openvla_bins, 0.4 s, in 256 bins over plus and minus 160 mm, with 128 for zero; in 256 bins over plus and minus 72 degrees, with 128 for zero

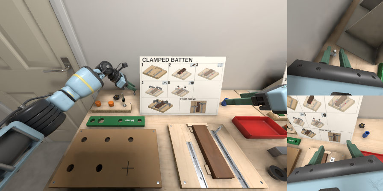R 341 12 346, -26 11 96, 93 -24 28, 72. L -65 -50 625, 67 40 62, 30 62 -73, 27. Base. Head 0 40. Camera 420, 0 -77 -64

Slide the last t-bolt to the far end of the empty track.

128 128 128 128 128 128 167 138 138 142 128 127 128 63 128 128 128 128 128
